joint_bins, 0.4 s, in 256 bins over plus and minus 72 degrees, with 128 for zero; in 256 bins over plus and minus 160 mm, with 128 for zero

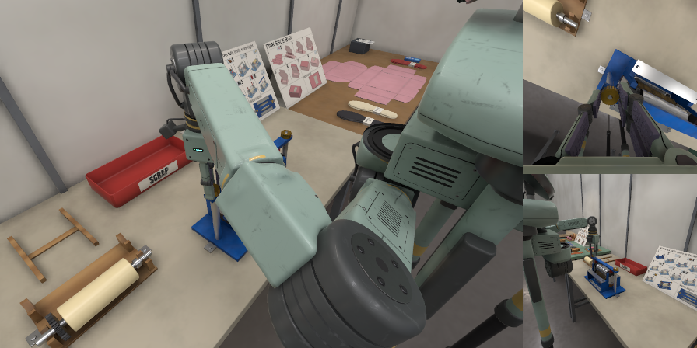R joints -100 110 64 123 58 99 -57, 520 176 991, 0 0 -100, 44 -90 0, 28. Torso joints 606. Base. Camera 195 463 1385, 44 -62 -65, -81 -59 3

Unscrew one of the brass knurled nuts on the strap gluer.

128 129 128 128 128 128 37 43 128 128 128 128
